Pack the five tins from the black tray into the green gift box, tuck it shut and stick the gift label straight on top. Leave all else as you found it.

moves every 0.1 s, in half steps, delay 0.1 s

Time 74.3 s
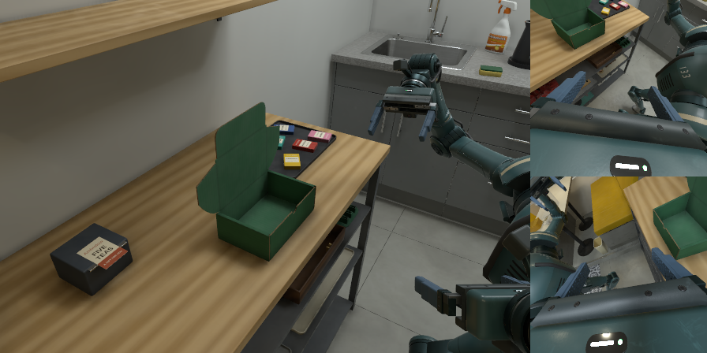C533 R578607456456551426421518559110e641640513 L570604342494555583600504504110e581642266

hold
R500494500 L500494500
R500480500e498482500 L500480500e500480500
R500464500e500464500 L500464500e500464500
R500454500e500454500 L500454500e500454500
R500456500e500456500 L500454500e502454500
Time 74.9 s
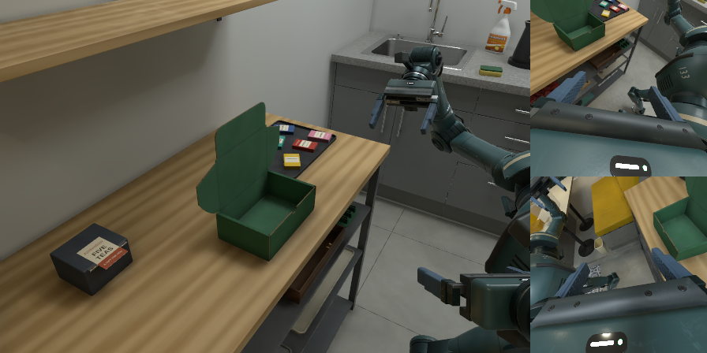C533 R578600456456551426421517559110e640634513 L570597342494555583600504504110e581635266

R500464500e504460502 L500462500e498464502
R500478500e506474501 L500478500e498480502
hold
hold
hold
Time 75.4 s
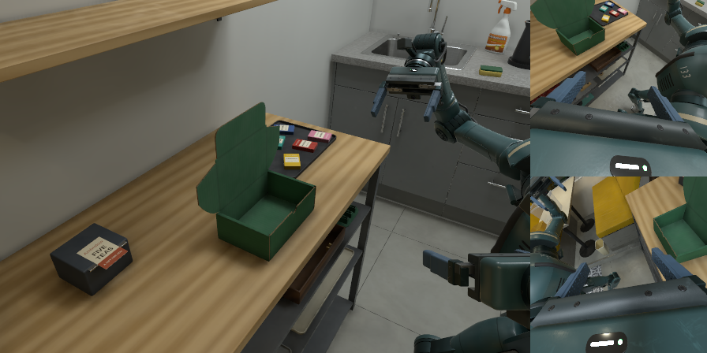C533 R578595456456551426421518559110e641628513 L570592342495555583600504504110e581630266

hold
hold
B504499497
B514495487
B528490472
B542485460
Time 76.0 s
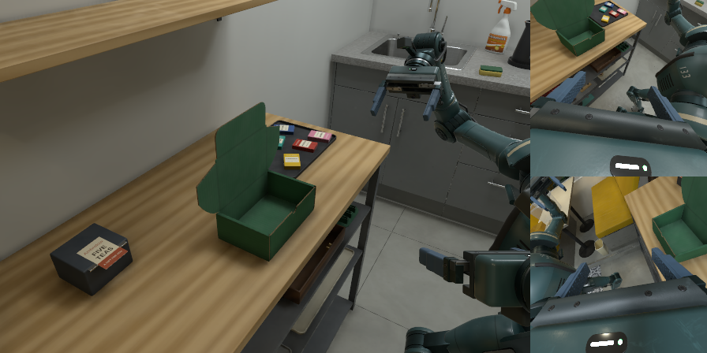C533 R577595460454552428423517561110e642628517 L566591346496555584600505501110e572629273

B550481452
B553479449
B551480450
B545483457
B533488468
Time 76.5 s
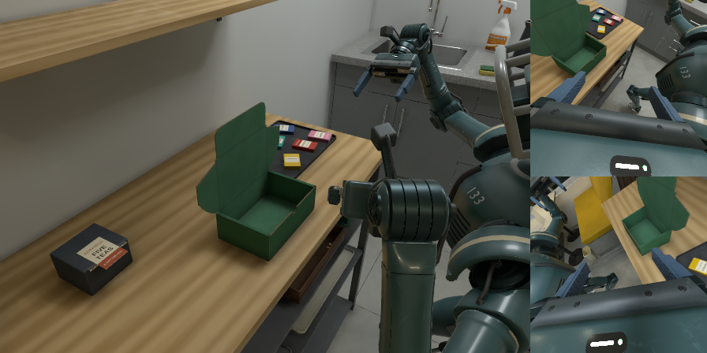C533 R571595492442551437435518574110e645628536 L540592383512555583599504483110e533629309

B519493481
hold
hold
hold
hold
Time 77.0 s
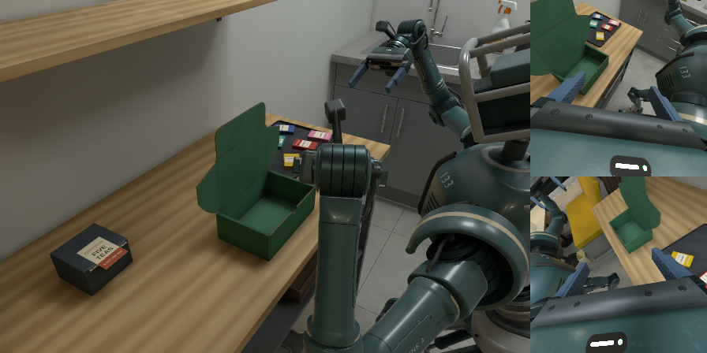C533 R571595500439551440439517577110e646628540 L535591392515555582598504479110e527629316

hold
hold
hold
R491514511502506498500 L480510502498496500495
R483530524503516494493 L458520505496494498483
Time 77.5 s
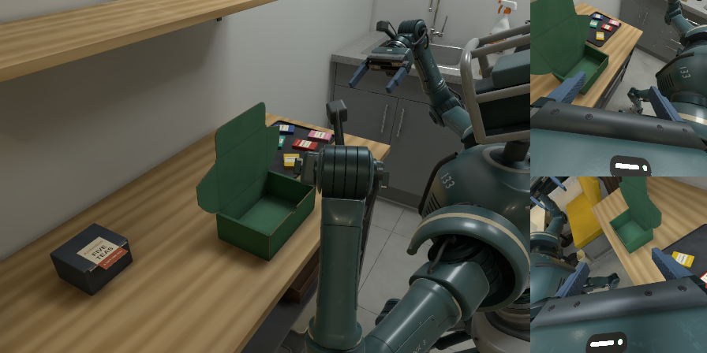C533 R570596501438552441440517578110e647628540 L533592393514555582598504480110e527630316

R470548540505524491500 L431534510494490499500
R463558550507530489488 L411544512492486499480
R460566555509534487500 L403548513492484499500
R460566555509536487495 L403548511492484499485
R460566557507536489500 L403548511492484499500
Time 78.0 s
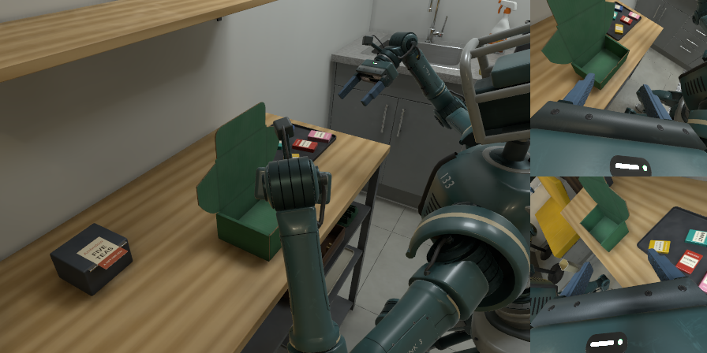C533 R561612514431562463465517592092e651630539 L511603396506561579600501491072e526634317

R460568557507536489495 L401548513492484499485
R462568557509534487500 L401548513490482499500
R462566557509534487495 L403548511490482499485
R462566557509536487500 L403548511492484501500
R464566556507536487495 L405546513492484501492
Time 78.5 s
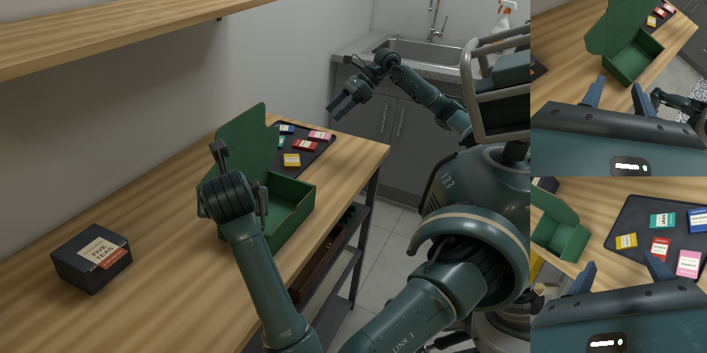C533 R551630530431572490499512599082e650633539 L484616399496567574600500506045e522635323

R464564556507534487500 L423536511494488499500
R464566556509534487495 L447524508496490500500
R466566554509534489500 L472512503
R468562552509534489500
R475550543507528491500
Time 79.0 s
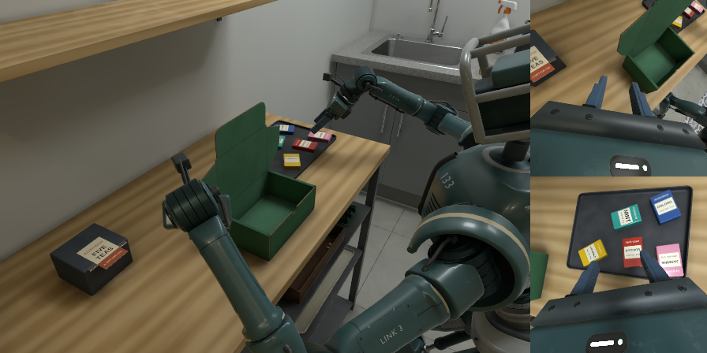C533 R542648545441579516531503595072e641636538 L472622401491569572599500513041e519636328

R481534530505520493500 L500500500
R492518515
R496506504500504498497
hold
hold
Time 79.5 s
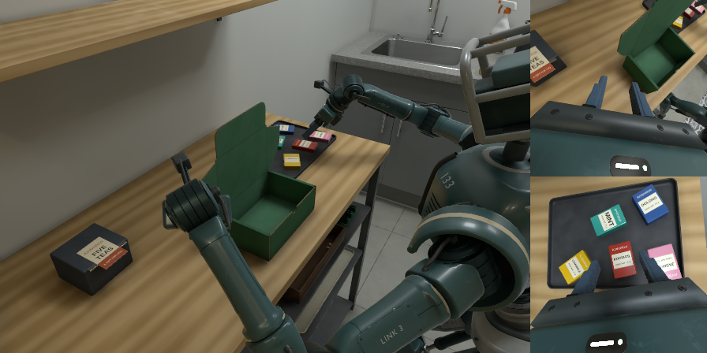C533 R539653549446581523540500592069e637637537 L472622401491569572599500513041e520636327

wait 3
R496510502500498500500
R491522505500498500497
R483536508500498500500
R481542510500498500500
R483542508
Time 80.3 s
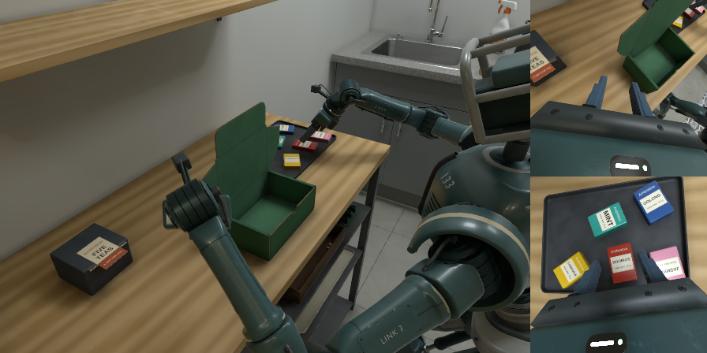C533 R536660550446581522538500592066e636640537 L472622401491569572599500513041e520636327

R491536505
R494526503
R498516502
hold
R500502500
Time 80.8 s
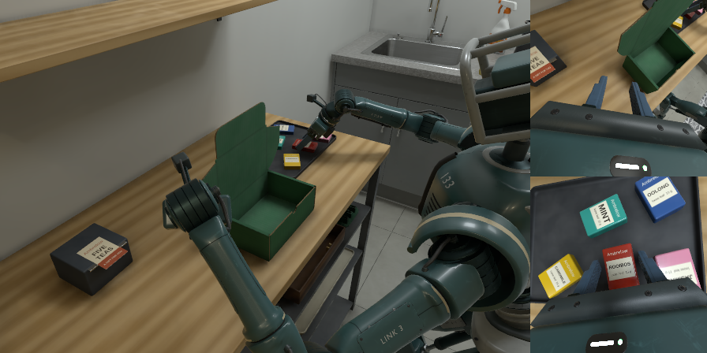C533 R535666551446581522538500593066e636642536 L472622401491569572599500513041e520636327

R500500500500498502478
hold
R500500500500500500500
R500500500
hold
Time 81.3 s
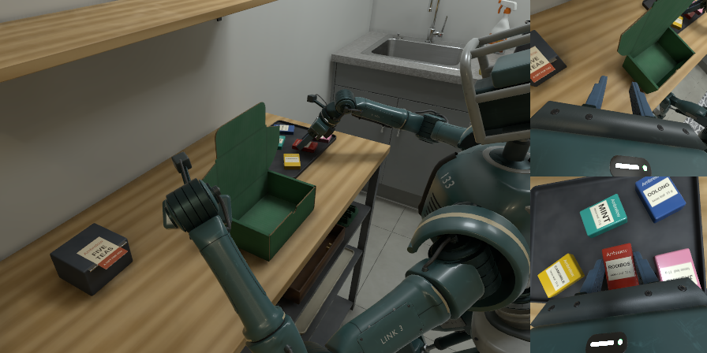C533 R535666551445581522537500593051e637642536 L472622401491569572599500513041e520636327

hold
hold
R500500500500500500490
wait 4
R502484500
R504466496
R501452474500502500500
R496452448500504500500
R487460421500506500500
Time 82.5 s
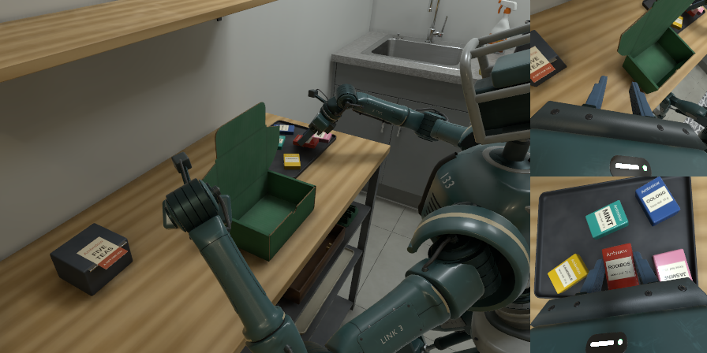C533 R535659547445581522538500592051e634640536 L472622401491569572599500513041e520636327

R481468404500506500500
R480472396500506498500
R480472396500506498500
R480472396500508500500
R480472396500508500500
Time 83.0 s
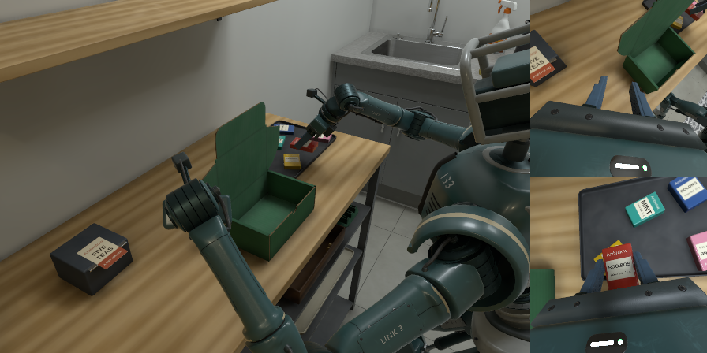C533 R530650521447581526544500590051e619638532 L472622401490569572599500513041e519636327

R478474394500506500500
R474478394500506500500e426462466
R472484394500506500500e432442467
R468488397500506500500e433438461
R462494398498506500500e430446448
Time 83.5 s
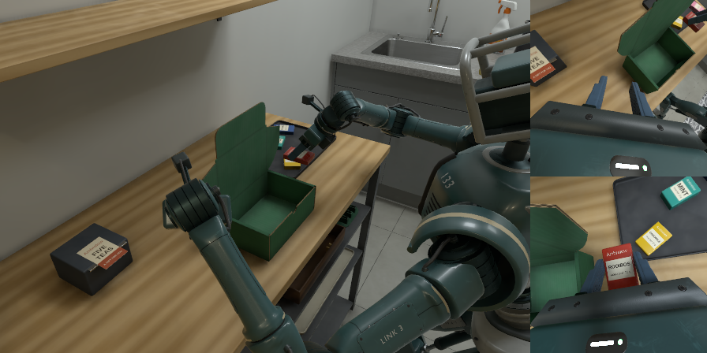C533 R523644493449581530550499587051e599627523 L472622401490569572599500513041e519636328

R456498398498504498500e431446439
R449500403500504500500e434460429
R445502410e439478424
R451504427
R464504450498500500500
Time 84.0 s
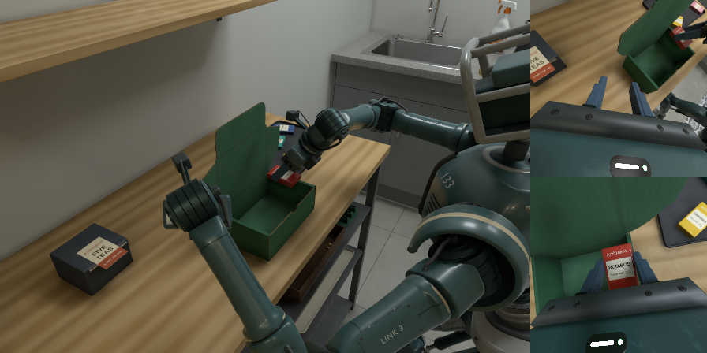C533 R510644468450581532553499585051e582618504 L472622401490569572599500513041e519636328

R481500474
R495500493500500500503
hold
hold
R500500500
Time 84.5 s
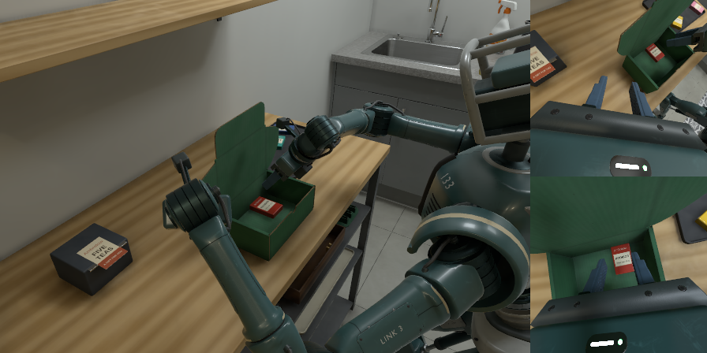C533 R506644463450581532554500584044e580617501 L472622401491569572599500513041e519636328

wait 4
R512500519500498500514
R527502539500494500540
R541504564500490500500
R551504581500486500539
R551504593500480500500
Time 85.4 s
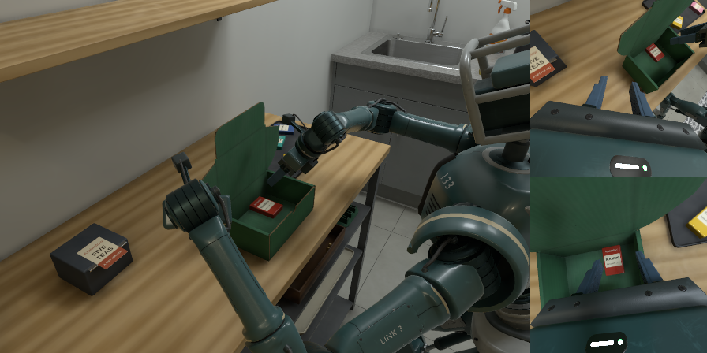C533 R513645473449581529549500587068e589620514 L472622401491569572599500513041e519636328

R545504598500476500500
R537506598500474500500
R533510599500472500500
R527518598500472500500
R523526598500472500500
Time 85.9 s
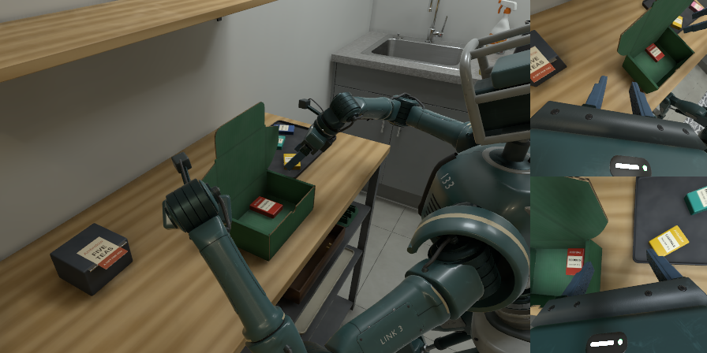C533 R525647501443581514524500597094e615625533 L472622401491569572599500513041e519636328

R519534596502470500500
R517536593502470500500
R513532575500476500500
R508522553500484500500
R505510528
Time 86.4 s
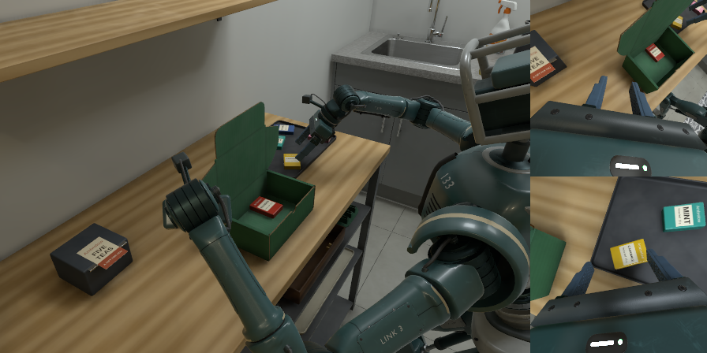C533 R529656523441581501502500600094e632630538 L472622401491569572599500513041e519636328

hold
R500500500
hold
R498502500
R492508501
R486516500500498500500
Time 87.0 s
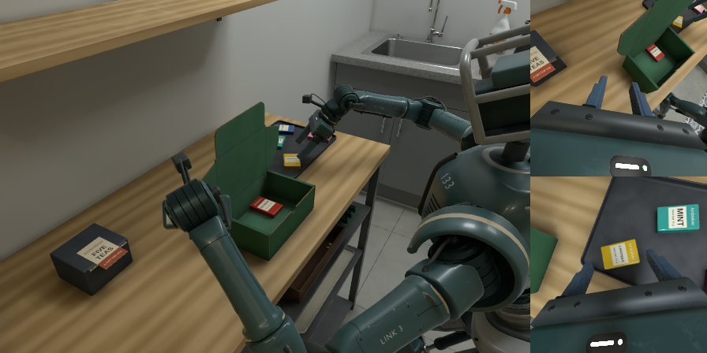C533 R529656524441581501501500600094e632631538 L472622401490569572599500513041e519636328

R478526499
R474532499
R480534500
R488530501
R494522503
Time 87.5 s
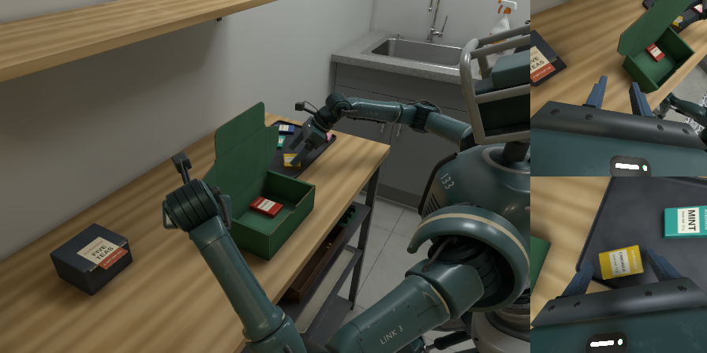C533 R524664524441581500500500600094e628634536 L472622401491569572599500513041e519636328

R498514500
hold
hold
R500500500
R500500500500500500476
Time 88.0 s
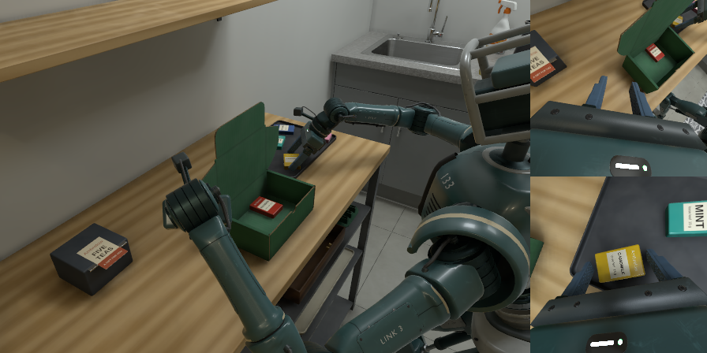C533 R524666524441581500500500600094e628635536 L472622401491569572599500513041e519636328

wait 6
R500500500500500500490
hold
hold
hold
hold
R502484500
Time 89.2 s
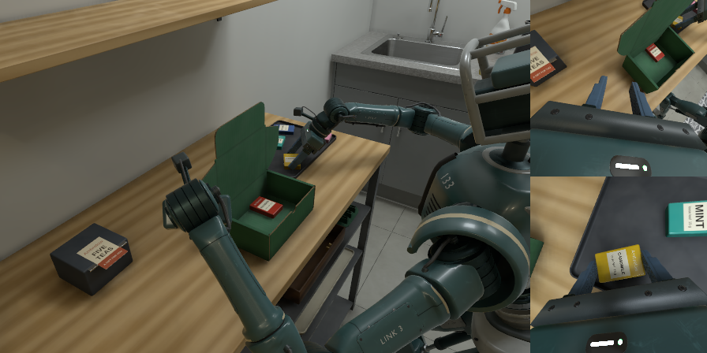C533 R524666524441581500500500600077e628635536 L472622401491569572599500513041e519636328

R506466497
R508450481500504500500
R506442461500510500500
R503440435500516500500e469468495
R503444417500520500500
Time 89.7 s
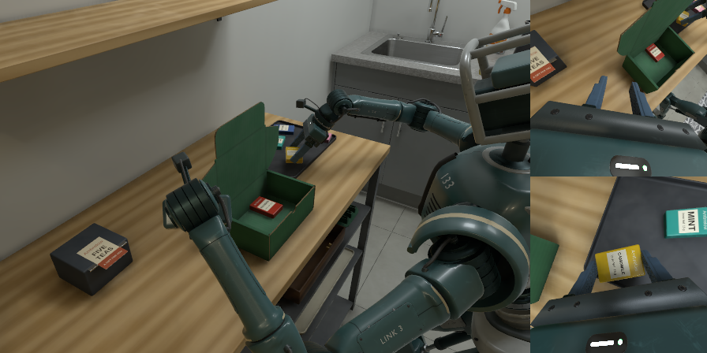C533 R525655518441581503505500600077e625629536 L472622401491569572599500513041e519636328

R500452407500520498500
R493460406500522498500
R485470405500522500500
R477480404500522500500
R467490403498520500500
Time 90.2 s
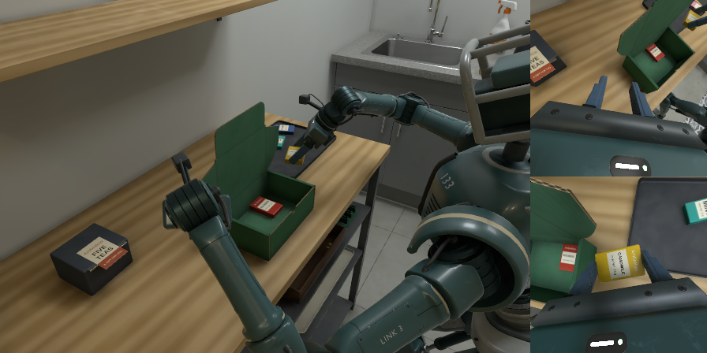C533 R522644493443581515525500597077e606622528 L472622401490569572599500513041e519636328

R459496404498520500500
R453498407500518500500
R447500409500516500500
R443502410500514500500
R440504412500514502500
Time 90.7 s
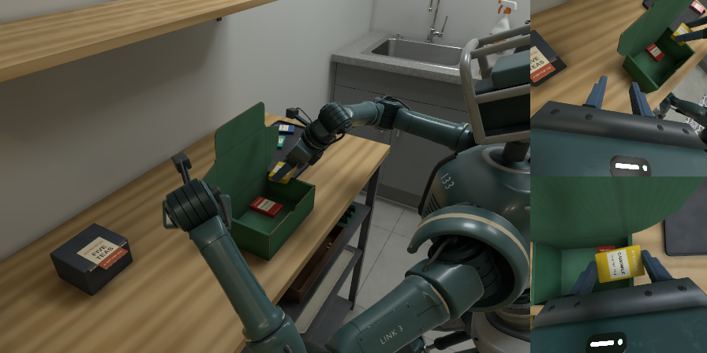C533 R510643468447581524541500591077e583618507 L472622401490569572599500513041e519636328

R440504412500514502500
R442502416498512500500
R452502433498510500500
R467502453500508502500
R481500476
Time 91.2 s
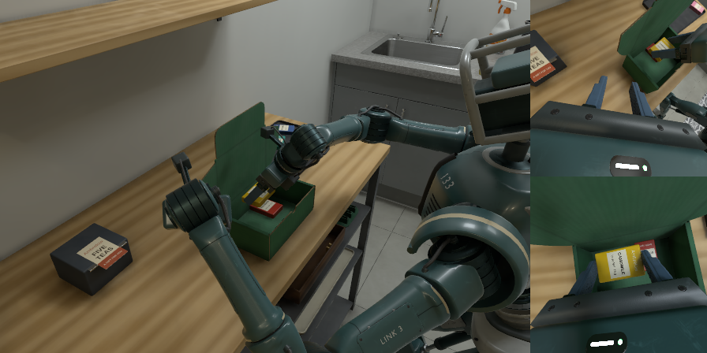C533 R495644448450581531552500585077e572615482 L472622401490569572599500513041e519636328

hold
hold
hold
R494520503
R487544506
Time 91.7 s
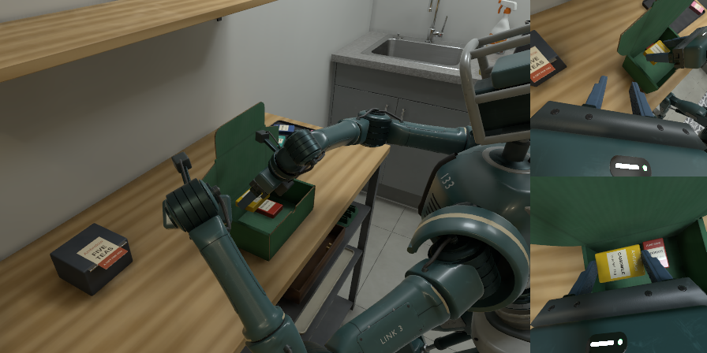C533 R493644446449581531552500585077e572615481 L472622401491569572599500513041e519636328

R479570510
R477582513
R483574510
R489554505
R494534503
